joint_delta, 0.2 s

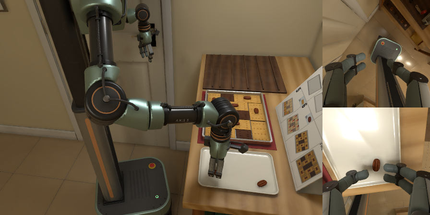R joints -16 50 96 48 -77 121, 346 -483 35, 0 0 -100, -45 -89 0, 27, tips 0 -23 129, 12 21 130, -12 21 131. L joints -41 4 141 3 -100 113, 200 243 97, 0 0 -100, 34 -94 0, 45, tips 0 32 145, 12 -30 146, -12 -30 146. Torso joints 916. Base. Camera 124 -991 728, 8 78 -62, 99 -15 -6

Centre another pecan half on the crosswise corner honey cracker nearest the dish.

R509481481485502514499t500500500i500500500m500500500 L500500500500500500501i500500500m500500500 B500500500
